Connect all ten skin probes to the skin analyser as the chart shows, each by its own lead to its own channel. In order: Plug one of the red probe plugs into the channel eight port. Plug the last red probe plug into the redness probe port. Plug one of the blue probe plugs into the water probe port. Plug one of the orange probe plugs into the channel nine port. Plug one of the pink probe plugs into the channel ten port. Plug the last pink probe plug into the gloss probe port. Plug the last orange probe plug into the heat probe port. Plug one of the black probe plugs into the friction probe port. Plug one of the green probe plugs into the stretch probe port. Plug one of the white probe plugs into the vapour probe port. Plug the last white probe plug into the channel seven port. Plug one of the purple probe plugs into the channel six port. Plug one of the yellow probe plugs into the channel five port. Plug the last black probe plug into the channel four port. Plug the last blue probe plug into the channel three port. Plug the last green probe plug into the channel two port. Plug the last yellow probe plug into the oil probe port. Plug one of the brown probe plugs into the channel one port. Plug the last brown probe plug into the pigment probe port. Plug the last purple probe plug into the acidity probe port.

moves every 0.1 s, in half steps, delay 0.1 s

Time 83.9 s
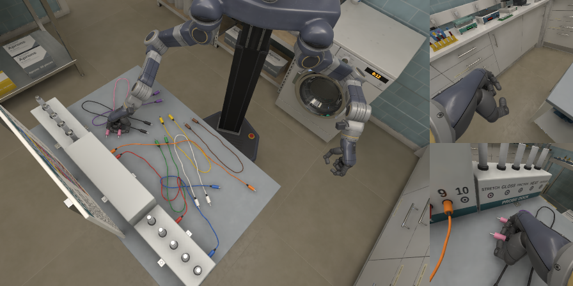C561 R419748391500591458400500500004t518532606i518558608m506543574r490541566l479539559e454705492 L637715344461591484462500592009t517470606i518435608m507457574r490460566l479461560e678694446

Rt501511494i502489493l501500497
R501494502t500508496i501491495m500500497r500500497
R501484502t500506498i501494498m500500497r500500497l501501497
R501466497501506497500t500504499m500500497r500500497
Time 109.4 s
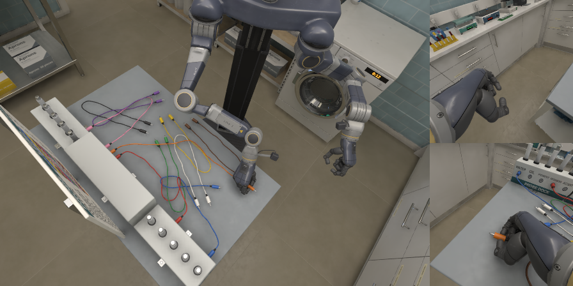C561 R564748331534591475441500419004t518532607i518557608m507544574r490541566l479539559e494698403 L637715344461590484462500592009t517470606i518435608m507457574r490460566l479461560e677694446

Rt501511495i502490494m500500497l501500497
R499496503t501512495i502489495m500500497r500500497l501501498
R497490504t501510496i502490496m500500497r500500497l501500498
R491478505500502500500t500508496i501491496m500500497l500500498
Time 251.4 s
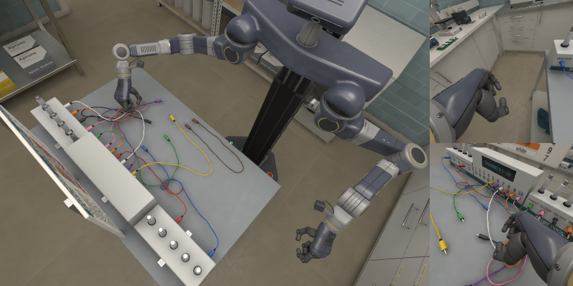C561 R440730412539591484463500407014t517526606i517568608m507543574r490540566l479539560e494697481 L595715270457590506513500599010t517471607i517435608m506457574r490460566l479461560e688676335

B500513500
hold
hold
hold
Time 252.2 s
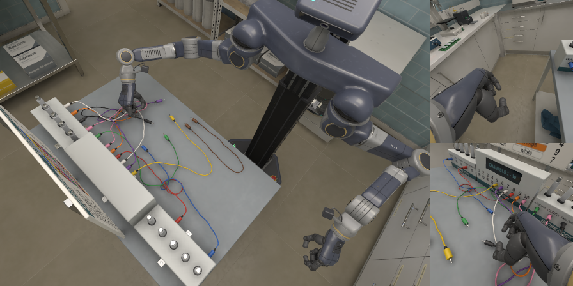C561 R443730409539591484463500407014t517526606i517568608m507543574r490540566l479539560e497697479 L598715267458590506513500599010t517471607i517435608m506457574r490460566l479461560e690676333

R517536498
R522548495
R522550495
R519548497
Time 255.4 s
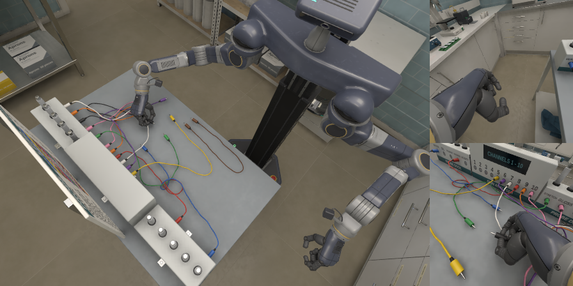C561 R454741402534591476444499417000t517535606i518557608m507543565r490541558l479540552e512709482 L598715267458590506513500599010t517471607i517435608m506457574r490460566l479461560e690676333

R530478467496536502500m500501498r500501499l500501499
R528480468496534502500
R524482463497534504500
R519482459499536503500r500501499l500501499
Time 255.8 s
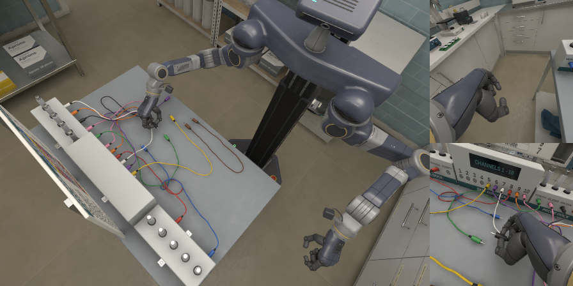C561 R459737395526591467426496432001t517535606i518557608m507545563r490542557l478541552e519714482 L598715267458590506513500599010t517471607i517435608m506457574r490460566l479461560e690676333

R516482456499538503500
R512482453497538504500
R512482453497538504500
R513482455499538503500
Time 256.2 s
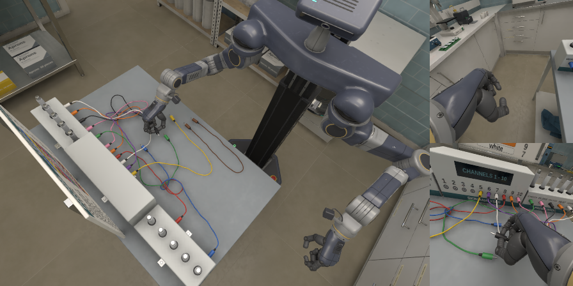C561 R462732383512591459409493459001t517535606i518557608m507545563r490542556l478542551e521721473 L598715267458590506513500599010t517471607i517435608m506457574r490460566l479461560e690676332

R513482455499538503500e482520446
R512484453499538503500
R510486454500538504500
R508488453500538504500
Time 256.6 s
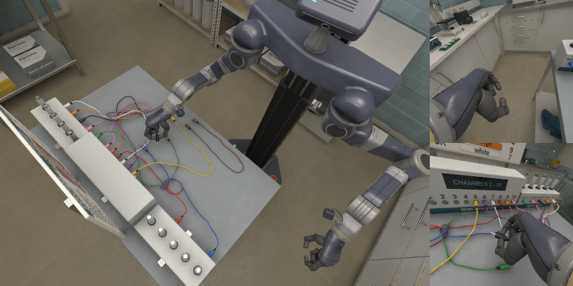C561 R465729373498590457401491486001t517535606i518557608m507545563r490542556l478542551e517725460 L598715267458590506513500599010t517471607i517435608m506457574r490460566l479461560e690676333

R505492453500538504500
R502496452500538504500
R500498451500536504500e446480424
R499498449500536504500
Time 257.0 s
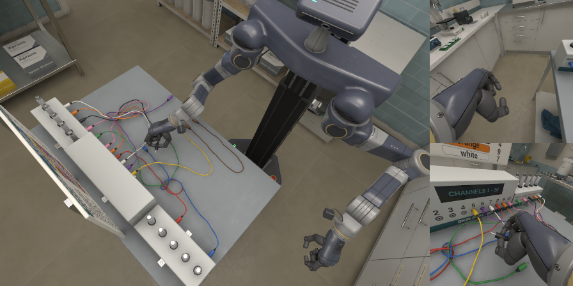C561 R465727363485590460401489511001t517535606i518557608m507545563r490542556l478542551e510725449 L598715267458590506513500599010t517471607i517435608m506457574r490460566l479461560e690676333

R500498451500536504500
R501500453501534502500
R497502454501536502500
R491506455502536504500
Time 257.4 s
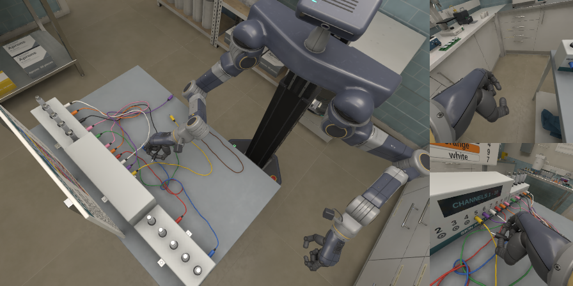C561 R464727353473590466408486537001t517535606i518557608m507545563r490542556l478542551e501720431 L598715267458590506513500599010t517471607i517435608m506457574r490460566l479461560e690676333

R485512456502536504500
R478518462502534504500
R478524471501526502500
R481528480501518502500
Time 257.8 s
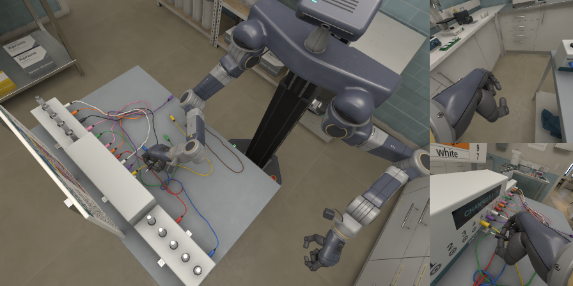C561 R461730343462590477422483560001t517535606i518557608m507545563r490542556l478542551e499714413 L598715267458590506513500599010t517471607i517435608m506457574r490460566l479461560e690676333

R486524489498510501500e500490482
R489518496
R495508503500500500500
R499502503
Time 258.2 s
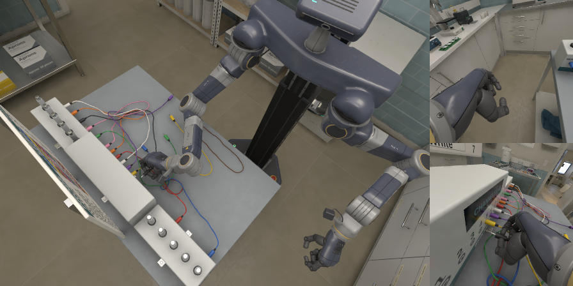C561 R457736340460589480428483567001t517535606i518557608m507545563r490542556l478542551e500712408 L598715267458590506513500599010t517471607i517435608m506457574r490460566l479461560e690676333

hold
hold
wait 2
R497498504
hold
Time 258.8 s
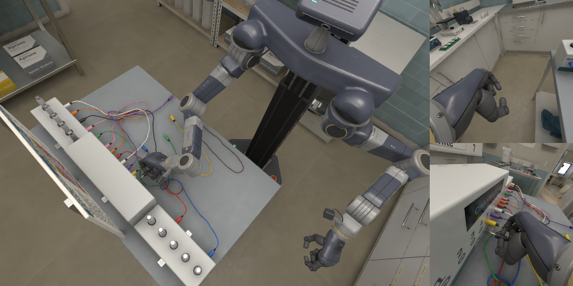C561 R457736340460589480428482567001t517535606i518557608m507545563r490542556l478542551e500712408 L598715267458590506513500599010t517471607i517435608m506457574r490460566l479461560e690676333

hold
hold
R492500493504502496500
R485500483509504491500
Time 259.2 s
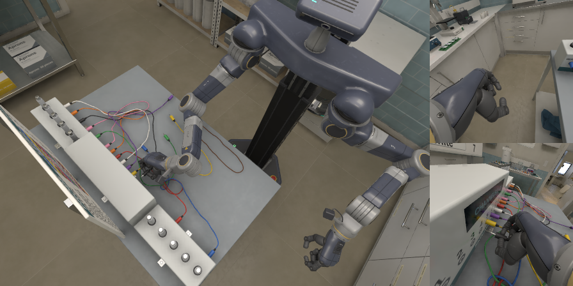C561 R456736340460590481428482567001t517535606i518557608m507545563r490542556l478542551e500712408 L598715267458590506514500599010t517471607i517435608m506457574r490460566l479461560e690676333

R485498483507502492500
R487498487
R488498490
R490498494
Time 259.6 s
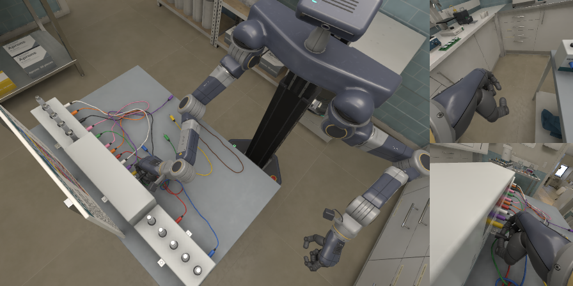C561 R453736335464592485428483567001t517535606i518557608m507545563r490542556l478542551e499707401 L598715267458590506514500599010t517471607i517435608m506457574r490460566l479461560e690676333

R490498494498502501500
R490500494498504501500
hold
hold
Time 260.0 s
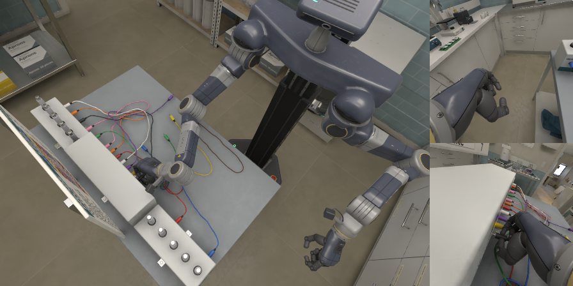C561 R452736334463592485430483569001t516535606i518557608m507545563r490542556l478542551e499706400 L598715267458590506513500599010t517471607i517435608m506457574r490460566l479461560e690676333

R496502500
hold
hold
R492502497499506498500t504515492i503485491
R490502494499510498500t505520488i504481487
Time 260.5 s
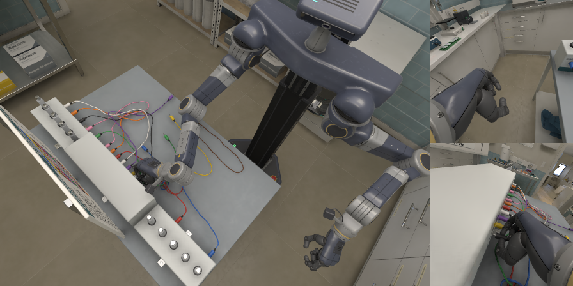C561 R452736334463592485430483569001t516535606i518557608m507545563r490542556l478542551e500705398 L598715267458590506514500599010t517471607i517435608m506457574r490460566l479461560e690676333

R487500493500512500500t505521488i504480487
R487500493500514500500t505521487r500501500
R487500493498512501500
R487500491498510501500
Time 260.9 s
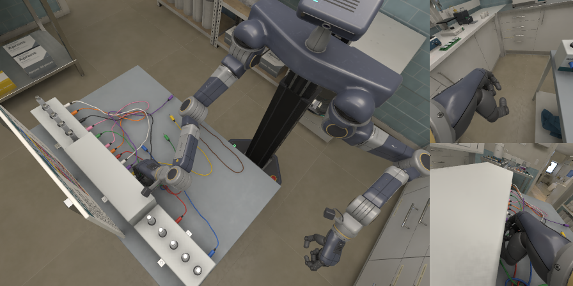C561 R451736333462592490437482576001t514535606i519557608m507545563r490543556l478542551e501702393 L598715267458590506513500599010t517471607i517435608m506457574r490460566l479461560e690676333

R487500491497508499500
R486498489497506499500
R483498488500504500500
R483498488498502501500
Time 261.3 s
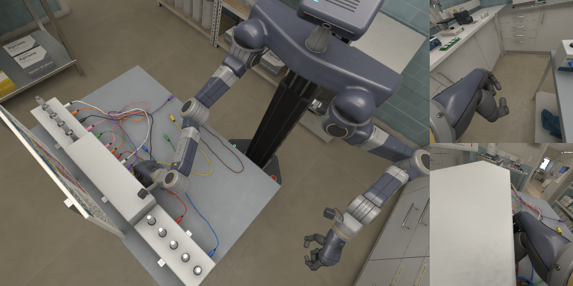C561 R451736332462592492442483579000t513535606i519557608m507545563r490543556l478542551e502699390 L598715267458590506514500599010t517471607i517435608m506457574r490460566l479461560e690676332

R487498491498502501500t507520487i504480485
R487498493
R489498496497494499500
R494498501497488499500
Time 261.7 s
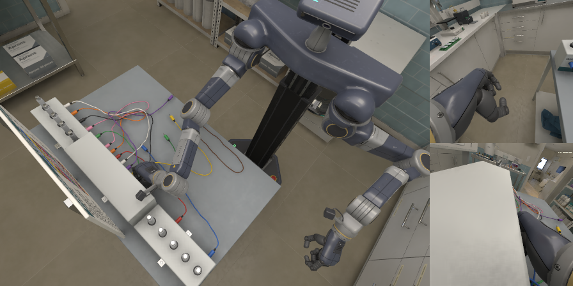C561 R450736332461592492443482580000t512536606i519557608m507545563r490543556l478542551e502699390 L598715267458590506513500599010t517471607i517435608m506457574r490460566l479461560e690676332

R498500505500482500500
R500500509500480500500
R501500506499486498500
hold
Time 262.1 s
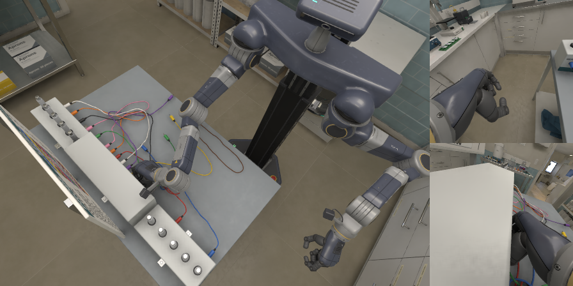C561 R450736332462592487433483572001t515535606i519556608m507545563r490543556l478542551e500703396 L598715267458590506513500599010t517471607i517435608m506457574r490460566l479461560e690676333

hold
Rt503516491i503484490 L488500511500502500500t500503500i500498500
Rt501506497i501494497 L471504519500506500500
Rt500499500i500501500 L447508532500512500500
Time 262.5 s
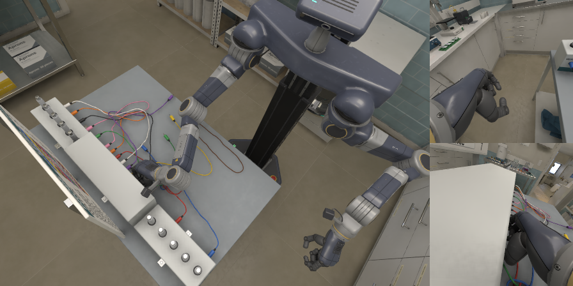C561 R450736332463592487433483572001t515535606i519557608m507545563r490543556l478542551e500703396 L596715268458590507515500599012t517472607i517434608m506457574r490460566l479461560e689676331

Rt500498500i500502500 L425510542500516500500e470510455
R498500505t500496501i500503500 L414512548500520500500e464510447
R498498505t500496501i500504500 L413514549499520498500e455516442
R501488506t501494500i499508500m500499505r500498503l500498504 L409514551500520500500e448520441
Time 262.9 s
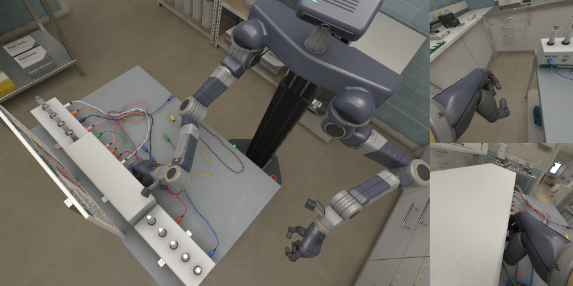C561 R450736332463592487432483572004t515532607i519558608m507545563r490543556l478542551e500703396 L582718276459590511526500597014t517473607i517433608m506456574r490460566l479461560e684678324

R504476507498498501500t502498499i498509500m500499506r500499503l500499503 L406514554498520501500e441518440
R504466521497490499500t502500499i498505499m500500506r500498506l501498506 L410514552498520501500
R503466541497484499500i500500499m499500506l500500503e475516553 L414512551500520500500
R502470562496476497500t501501500i500498500m499500505l500500503 L415510550500518500500
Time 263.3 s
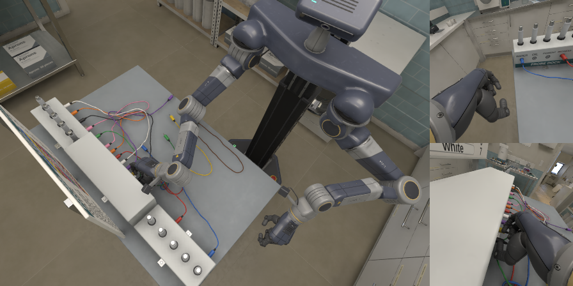C561 R451731334464592485430484570012t516528607i517567608m507544569r490542560l478540554e499704399 L562721287461591517540500592014t517473607i517433608m506456574r490460566l479461560e672682311

R500476576496470497500m500500504r500500502l500500502 L415512550500518500500e421514455
R496480585494466496500r500500502 L411514550500520500500e416512458
R496482589494464496500r500500502 L407514552498520501500e409512461
R499482586496464496500r500500502l501500501 L409514551498520501500e408510468
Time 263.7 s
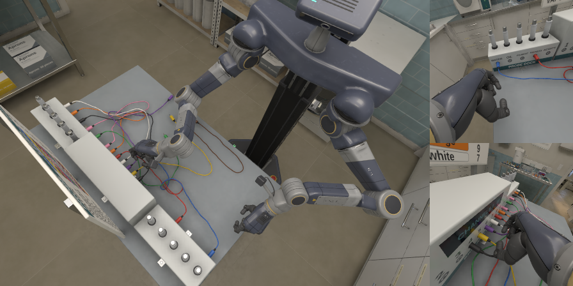C561 R451725351471592473415488551010t517529607i517565608m506544574r490541564l478540558e496714426 L541725299465591523555500584014t517473607i517433608m506456574r490460566l479461560e649686299

R500482583496466496500 L415514550501520502500e412508477
R499482581496468496500 L418514546501518502500e413506484
R500484583497468495500l500499501 L420514545500518500500e414506490
R499482586497466495500 L432512539498514501500e424504496
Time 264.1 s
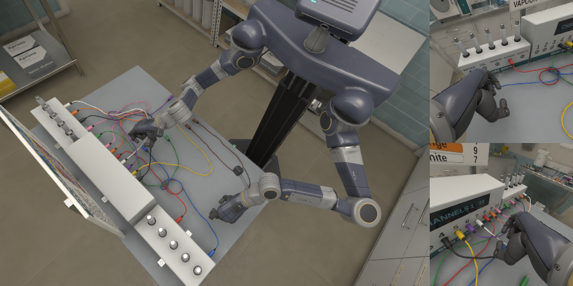C561 R451722367481592465405492530010t517529607i517565608m507544574r490541565l479540559e501720442 L524728308468590528565500576014t517473607i517433608m506456574r490460566l479461560e635687295

R498482589497464495500 L450510530498510501500
R499482586497464495500 L473506518501506502500
R499482581497466495500 L492502506501502502500
R500482579499466494500
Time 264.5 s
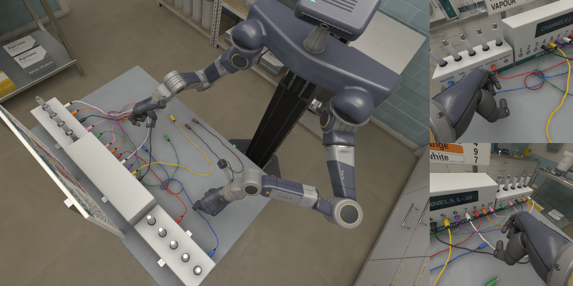C561 R451719385495591460400496504010t517529607i517565608m507544574r490541566l479539560e511724457 L512730315471591530572500570014t517473607i517433608m506456574r490460566l479461560e623688295

R500482576499468494500e513488547
R500486558498476496500e507486537
R500492536499486498500
R501496515
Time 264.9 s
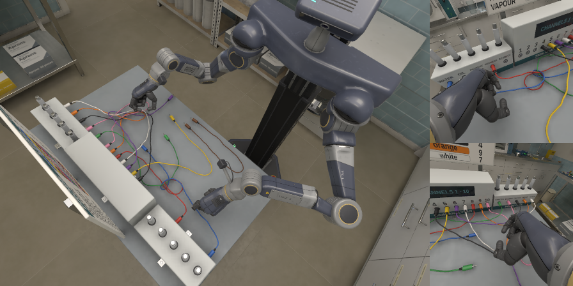C561 R451715401507591458402499482010t517529607i517565608m507544574r490541566l479539560e516722467 L512730315470590531571500570014t517473607i517433608m506456574r490460566l479461560e622688295

R502498504500498500500
hold
hold
hold
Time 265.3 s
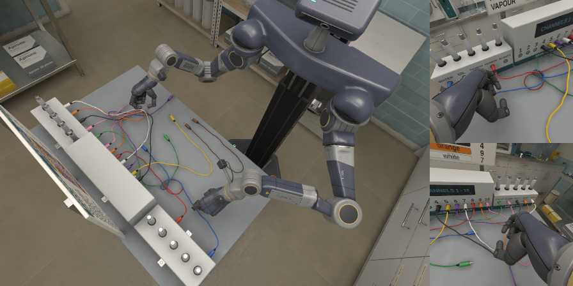C561 R450715403508591459402500479010t517529607i517565608m507544574r490541566l479539560e516722468 L512730314470591530571500570014t517473607i517433608m506456574r490460566l479461560e623688295

hold
R504500500
R506500499
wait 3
B500497500
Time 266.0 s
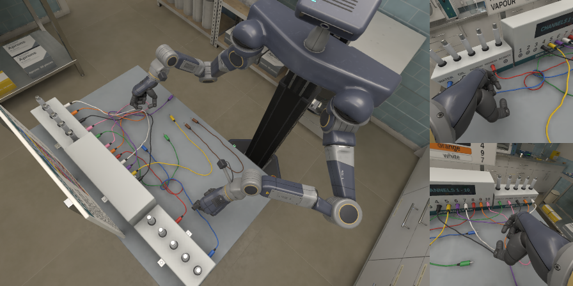C561 R451715403508591459402500480010t517529607i517565608m507544574r490541566l479539560e516722467 L512730314470591530571500570014t517473607i517433608m506456574r490460566l479461560e623688295

B498490500
B496479500
R498500505499500498500 B494469500
B492459500
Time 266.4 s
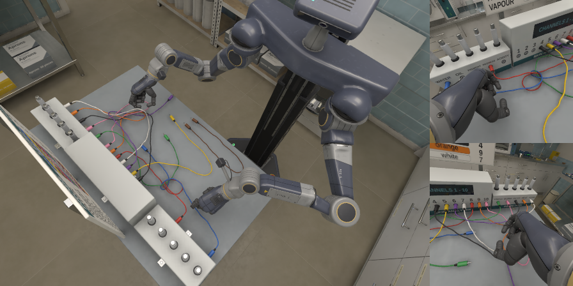C561 R449714405508591459402499479010t517529607i517565608m507544574r490541566l479539560e514722471 L510731317470590531571500570014t517473607i517433608m506456574r490460566l479461560e620688299

B491451501
B490444501
B489440501
B488438500
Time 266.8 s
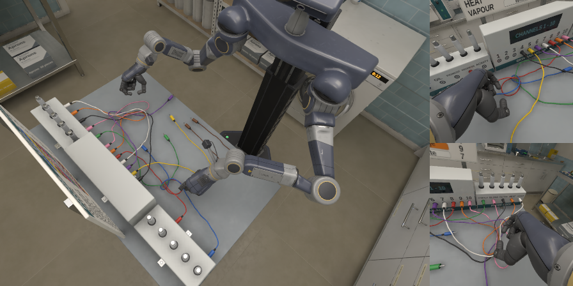C561 R436715423509591459402500479010t517529607i517565608m507544574r490541566l479539560e501722488 L497730335470590531571500570014t517473607i517433608m506456574r490460566l479461560e607688316

L501498502 B488438500
B489439500
B490441501
B490446501
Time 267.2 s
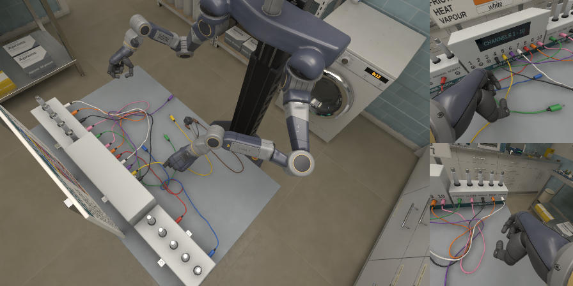C561 R419715445509591458402500479010t517529607i517565608m507544574r490541566l479539560e484722510 L480730357470591530571500570014t517473607i517433608m506456574r490460566l479461560e591688338

B491454501
B493463500
B495472500
B497482500
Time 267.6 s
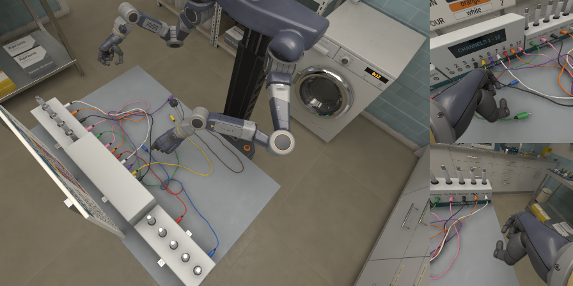C561 R405715463509590458402500479010t517529607i517565608m507544574r490541566l479539560e469722529 L467730375470591530571500570014t517473607i517433608m506456574r490460566l479461560e577688357

hold
hold
hold
hold
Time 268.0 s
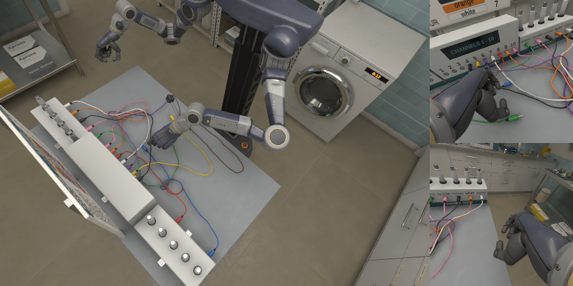C561 R404715465509591459402500479010t517529607i517565608m507544574r490541566l479539560e468722530 L465730377470591530571500570014t517473607i517433608m506456574r490460566l479461560e576688358

R498500505500500500500
R498500505
hold
hold
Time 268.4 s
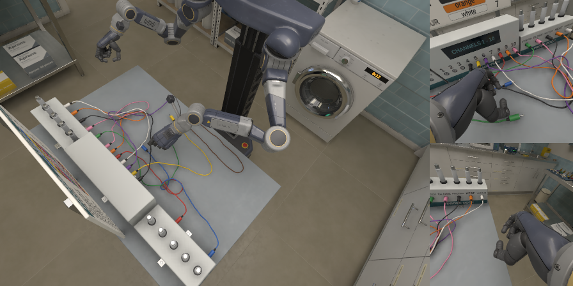C561 R404715465509591459402500479010t517529607i517565608m507544574r490541566l479539560e468722530 L465730377470591530571500570014t517473607i517433608m506456574r490460566l479461560e576688358

hold
L491504496t500498499i500502499
L476508488t501494498i501506498m500500498r500500498l500500499
L459516481500498500500t500498499i500503499m501500500r499500500l501500500
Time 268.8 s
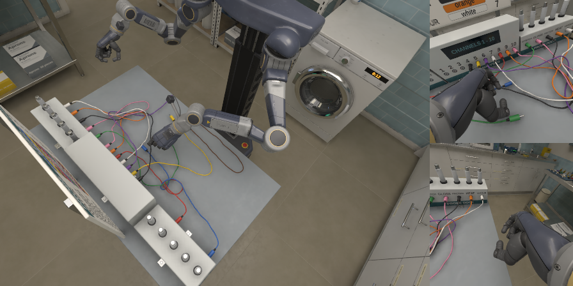C561 R404715465509591459402500479010t517529607i517565608m507544574r490541566l479539560e468722530 L464731376470591530571500570012t517473606i517434608m506456574r490460566l479461560e574688359

L447524475t501494498i501506498m500500498r500500498l500500498
L447534480t500501500i500501500m500500501r500500501l500500501e451506509
L456542489498498501500t500501501i500498501e456510511
L472546498m500500502e471518513
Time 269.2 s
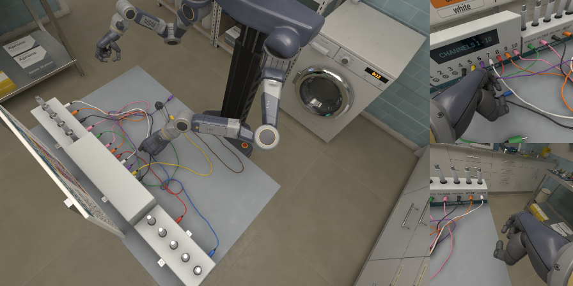C561 R404715465509591459402500479010t517529607i517565608m507544574r490541566l479539560e468722530 L452737372470591530571499571006t518469605i518439606m506457573r490460565l478461559e563690360

L487544505e484522513
L498536505e492518511
L502526504
L503518501
